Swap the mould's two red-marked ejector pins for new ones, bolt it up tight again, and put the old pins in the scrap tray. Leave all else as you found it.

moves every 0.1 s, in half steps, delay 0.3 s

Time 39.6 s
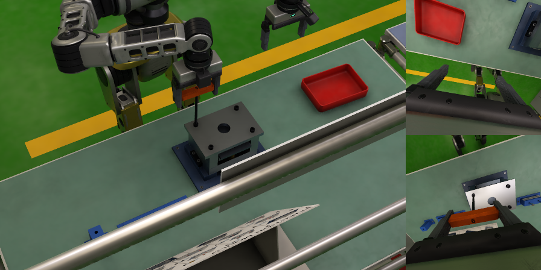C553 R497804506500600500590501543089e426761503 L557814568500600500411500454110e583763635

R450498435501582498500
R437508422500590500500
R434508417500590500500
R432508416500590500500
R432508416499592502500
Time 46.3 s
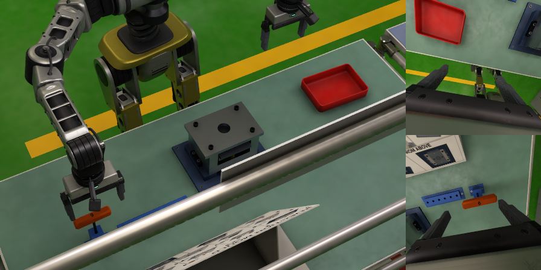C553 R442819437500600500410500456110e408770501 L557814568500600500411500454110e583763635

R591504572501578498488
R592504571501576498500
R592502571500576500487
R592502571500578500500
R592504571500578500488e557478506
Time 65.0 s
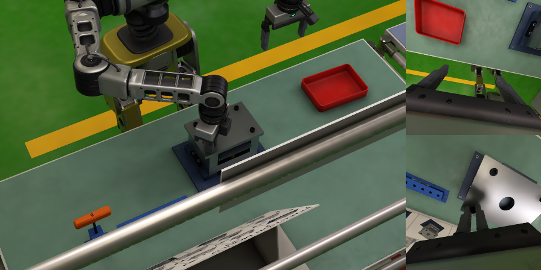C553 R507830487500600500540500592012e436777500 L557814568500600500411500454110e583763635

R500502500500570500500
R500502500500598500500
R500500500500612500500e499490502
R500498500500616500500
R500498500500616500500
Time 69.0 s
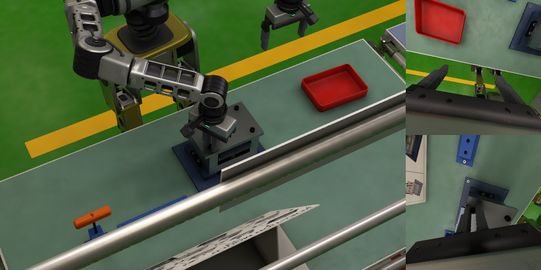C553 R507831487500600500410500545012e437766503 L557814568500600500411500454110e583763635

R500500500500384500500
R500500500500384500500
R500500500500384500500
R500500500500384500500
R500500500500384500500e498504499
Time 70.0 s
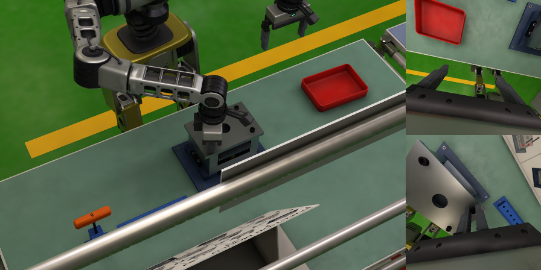C553 R507831487500600500509500400012e436772501 L557814568500600500411500454110e583763635

R500500500500384500500
R500500500500384500500e500502500
R500500500500384500500
R500498500500384500500
R500498500500384500500
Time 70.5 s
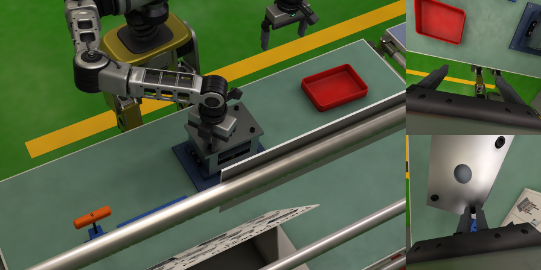C553 R507831487500600500591500460012e436775501 L557814568500600500411500454110e583763635

R500496500500384500500
R500496500500384500500
R500498500500392500500
R500500500500432500500
R500500500500474500500
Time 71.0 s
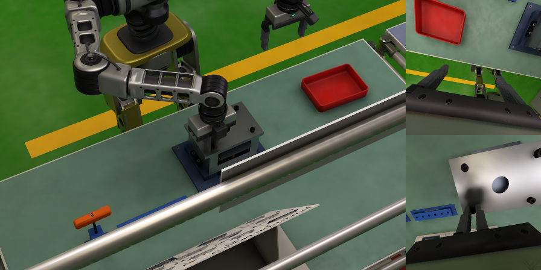C553 R507830487500600500580500560012e436776500 L557814568500600500411500454110e583763635

hold
hold
R500492500500520500500
R500482500500542500500e503482503
R500474500500568500500
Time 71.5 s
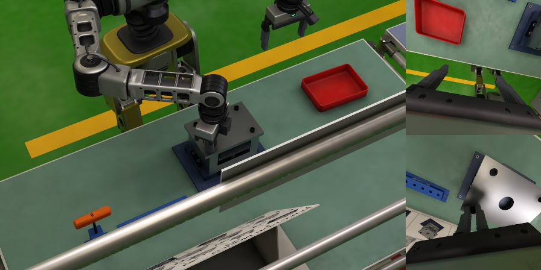C553 R507830487500600500539500592012e436777500 L557814568500600500411500454110e583763635

R500470500500588500500
R500468500500596500500
R500464500500596500500
R499464502500596500500
R500466500500598500500
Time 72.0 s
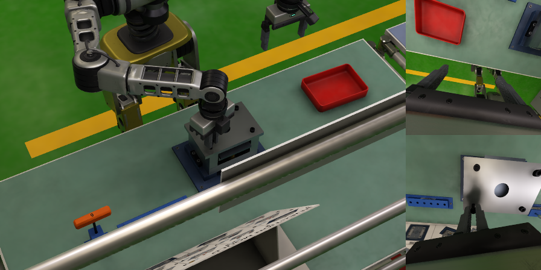C553 R507825487500600500576500565012e436774501 L557814568500600500411500454110e583763635

R500466500500598500500e504472508
R500466500500598500500
R500462500500598500500
R498460499500598500500
R490468487500598500500
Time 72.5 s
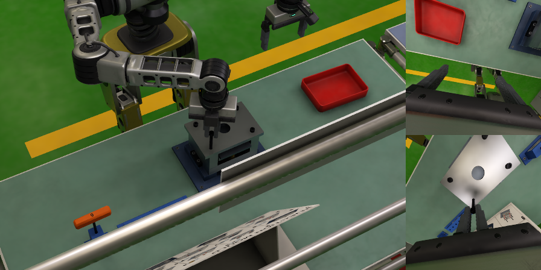C553 R507816487500600500598500481012e437768502 L557814568500600500411500454110e583763635

R479482475500598500500
R468496463500598500500
R463508457500598500500e477494497
R463516454500598500500
R464516455500598500500
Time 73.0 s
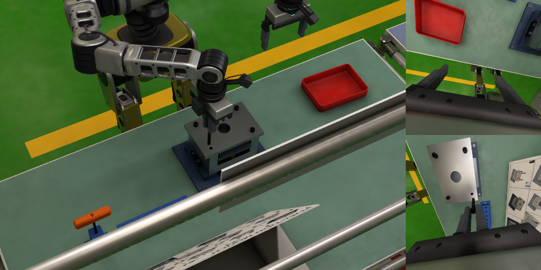C553 R505808485500600500554500416012e436762504 L557814568500600500411500454110e583763635

R463516457499596502500
R463516457499596502500
R465520458498598499500
R468528461498598499500
R473538467500598500500
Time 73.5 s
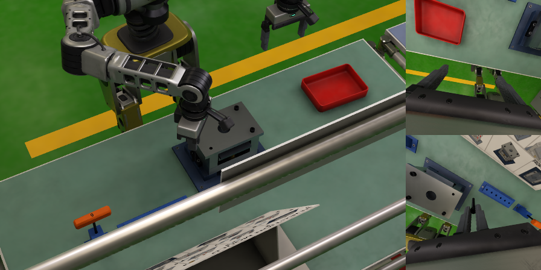C553 R495811473500600500460500409012e430763503 L557814568500600500411500454110e583763635

R481548476500598500500e494510495
R489554488499598502500e495510496
R495554493499596502500e497512497
R498552499500596500500e501514496
R500548500500598500500e501510498
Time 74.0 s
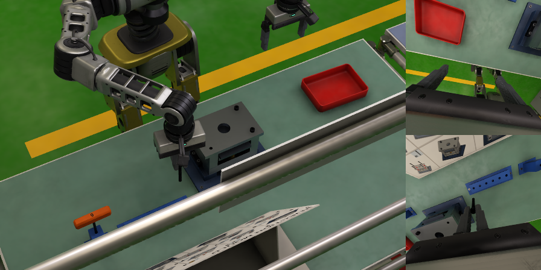C553 R487820463500600500403500475012e426765502 L557814568500600500411500454110e583763635

R500540500500598500500
R502532501500594500500
R500524500498578499500
R500516500500556500500
R500506500500530500500
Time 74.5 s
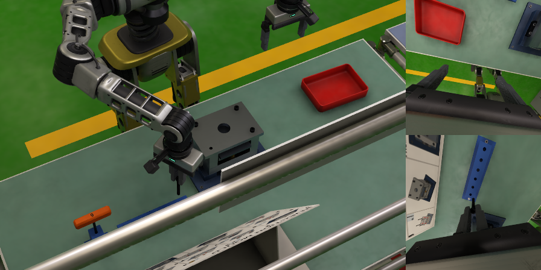C553 R486833463500600500420500560012e426768501 L557814568500600500411500454110e583763635

R500502500500512500500
hold
hold
hold
hold
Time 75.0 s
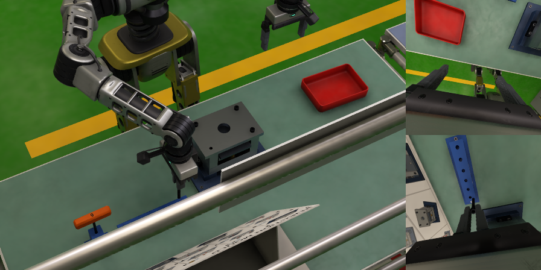C553 R487837463500600500453500588012e426769501 L557814568500600500411500454110e583763635

hold
R501502498
R501504496
R504506493
R505506491
R504508493
R502508494
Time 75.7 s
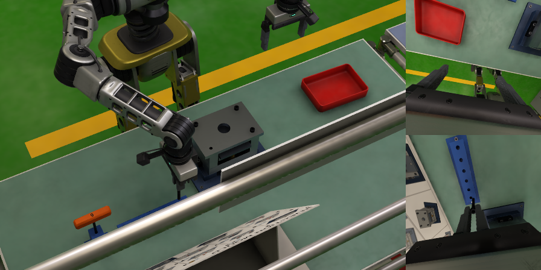C553 R487837462500600500453500588012e427769500 L557814568500600500411500454110e583763635

R503510497
R501510498
R500510500
R500510500
R500510500
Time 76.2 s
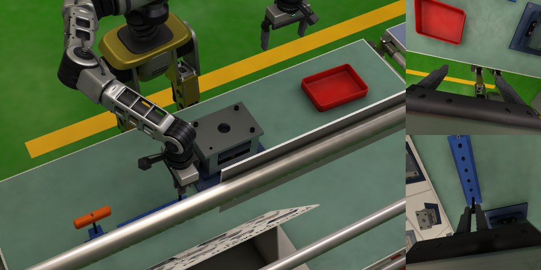C553 R487840460500600500453500588012e429771500 L557814568500600500411500454110e583763635

R500510500
R500510500
R500512500
R500510500
R500506500
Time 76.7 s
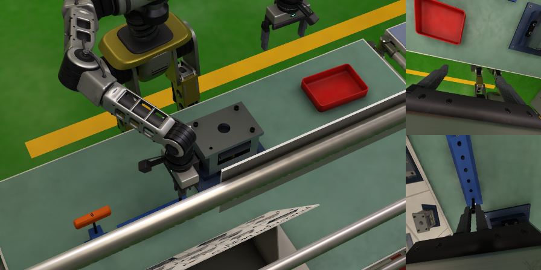C553 R487842460500600500453500588012e429772500 L557814568500600500411500454110e583763635

hold
hold
R500500500500500500510
hold
hold
hold
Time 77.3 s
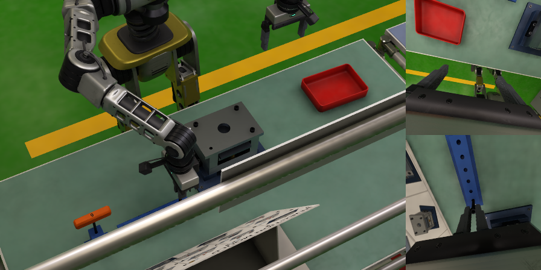C553 R487844460500600500453500588012e429773500 L557814568500600500411500454110e583763635

hold
hold
hold
R500480500
R500456500
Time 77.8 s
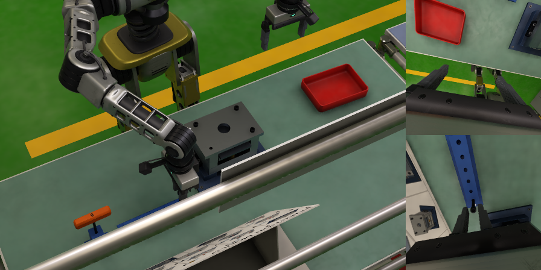C553 R487844460500600500453500588022e429773500 L557814568500600500411500454110e583763635

R502430507
R503414518500502500500
R509418546500504500500
R516436575500506500500
R519464596502506501500e483456514
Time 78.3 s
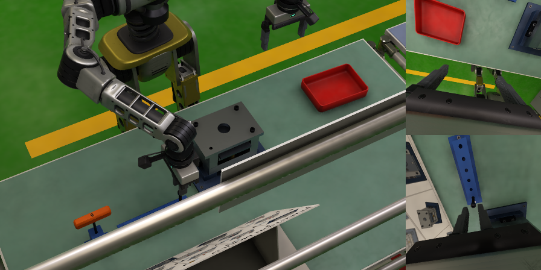C553 R488836461500600500453500588022e428770501 L557814568500600500411500454110e583763635

R522484606502506501500
R522496609502506501500
R523498607500506500500
R521502600500506500500
R518508588501506498500
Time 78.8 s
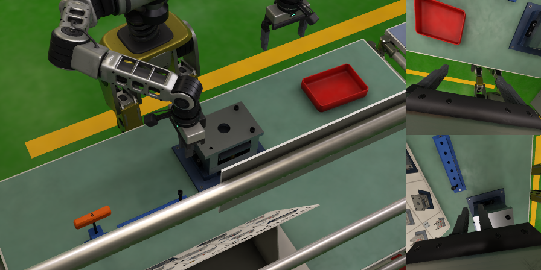C553 R492821481500600500457500590022e424758504 L557814568500600500411500454110e583762635

R511520559503506500500
R506528528
R502522507
R502508501
R500502500
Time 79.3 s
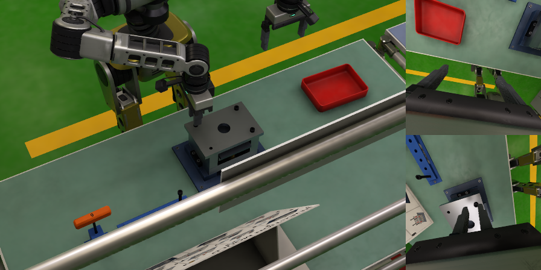C553 R497823505500600499463501593022e426754506 L557814568500600500411500454110e583763635

hold
hold
hold
R500510500
R500518500
R500522500
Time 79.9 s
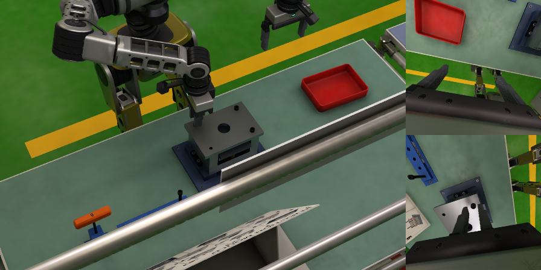C553 R497826506500600500463500593022e427755506 L557814568500600500411500454110e583763635

R500520500498498499478
R500512500498484499500
R500504500500466500500
R500502500502432501500
R500502500500400500500
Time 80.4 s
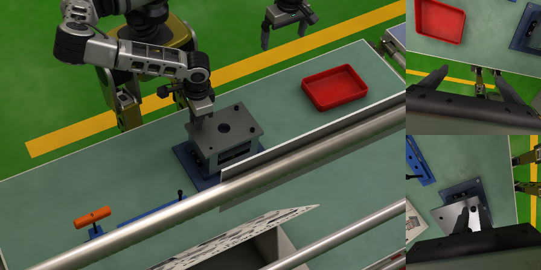C553 R497830506500600500461500592012e427756505 L557814568500600500411500454110e583763635

R500502500500384500500e497516495
R500502500500382500500
R500502500500382500500
R500502500502382501500
R500502500502382501500
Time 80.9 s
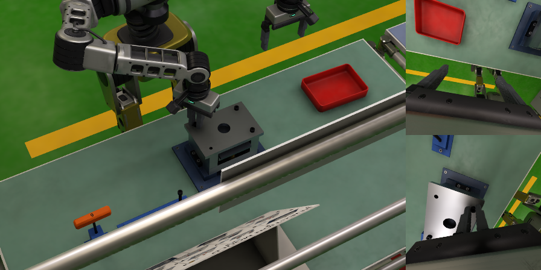C553 R497830506500600500408500539012e426760504 L557814568500600500411500454110e583763635

R500502500500382500500e498510496
R500502500500382500500
R500502500500380500500
R500502500500382500500
R500502500500382500500
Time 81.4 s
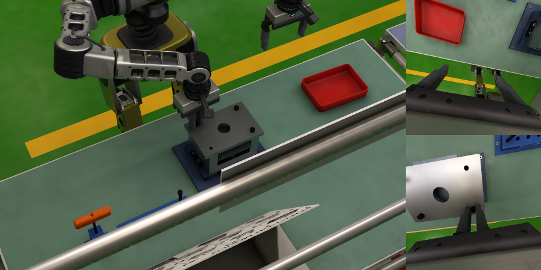C553 R497830505500600500422500437012e426764502 L557814568500600500411500454110e583763635

R500502500500382500500
R500502500502382501500e500510497
R498502499502382501500
R498502499500382500500
R498502499500384500500
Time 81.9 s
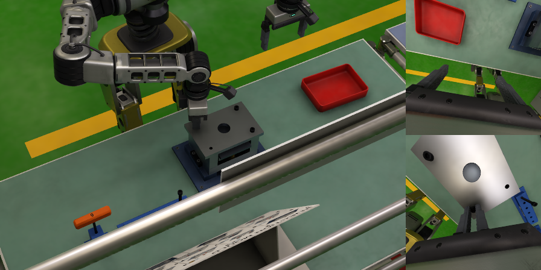C553 R497830506500600500519500402012e425769501 L557814568500600500411500454110e583763635

R500502500500384500500e501508498
R500502500502382501500
R500502500502382501500
R498502499500382500500
R500502500500382500500
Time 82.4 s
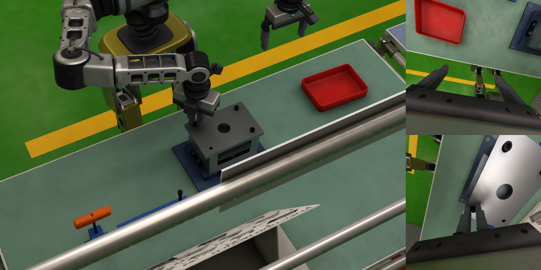C553 R497830506500600500595500470012e425771500 L557814568500600500411500454110e583763635

R500502500500382500500e501508498
R500502500500382500500
R500502500500382500500
R500502500500390500500
R500502500500430500500e500500500
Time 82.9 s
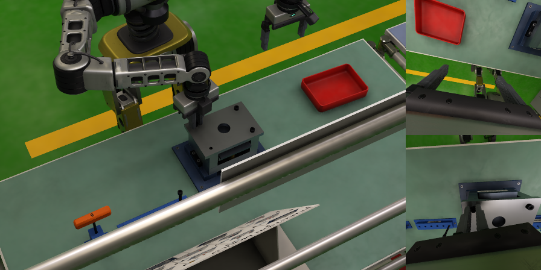C553 R497830506500600500572500570012e425774499 L557814568500600500411500454110e583763635

hold
hold
hold
R500502500500516500510
R500502500500536500500
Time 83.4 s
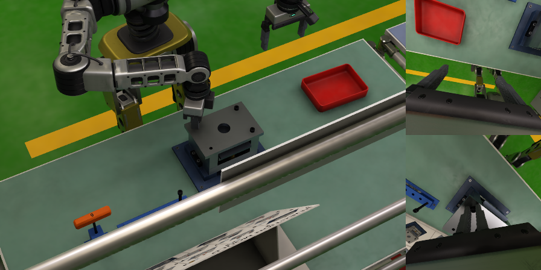C553 R497830506501600500516500599012e425775499 L557814568500600500411500454110e583763635

R500502500500570500500
R500500500500600500500
R500500500500616500500
R501500498500618500500e500486503
R501500498500618500500
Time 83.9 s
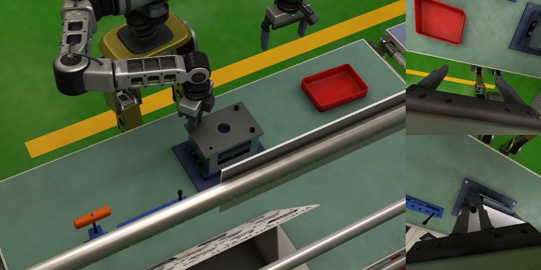C553 R497831506500600500551500586022e425775499 L557814568500600500411500454110e583763635

R500498500500618500500
R499500502500618500500
R500500500500618500500
R500500500500616500500e500486503
R500500500498616499500
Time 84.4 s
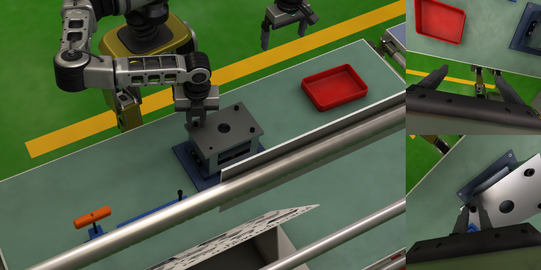C553 R497830505500600500600500507022e425773500 L557814568500600500411500454110e583763635

R500500500498618499500
R500500500500618500500
R500500500500618500500e502484504
R500500500500618500500
R500500500500618500500
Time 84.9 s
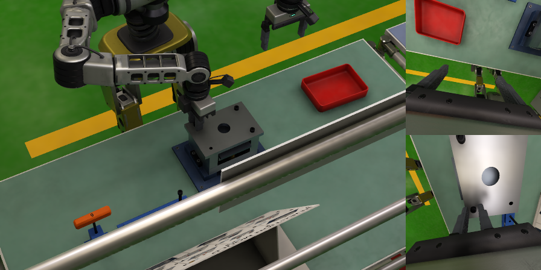C553 R497831505500600500544500410022e425770500 L557814568500600500411500454110e583763635

R500502500500618500500
R500500500500616500500e503482505
R500500500500616500500
R500500500500618500500
R500500500499618502500
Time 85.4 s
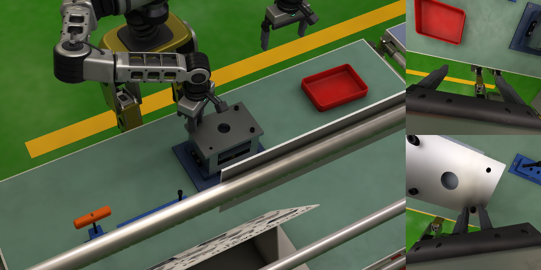C553 R497831505500600500442500419022e425767501 L557814568500600500411500454110e583763635

R500500500499618502500
R500500500498618499500e504478508
R500500500498618499500
R500500500500616500500
R500500500500616500500
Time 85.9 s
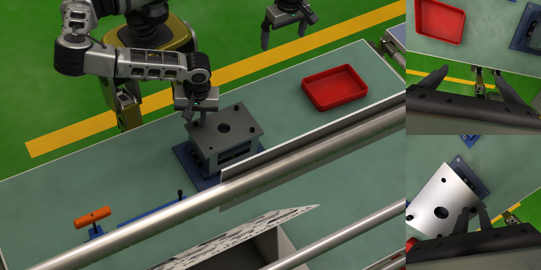C553 R497831505500600500400500502022e426763502 L557814568500600500411500454110e583763635

R500500500500610500500
R500500500500570500500
R500500500500526500500
hold
R500500500500500500500
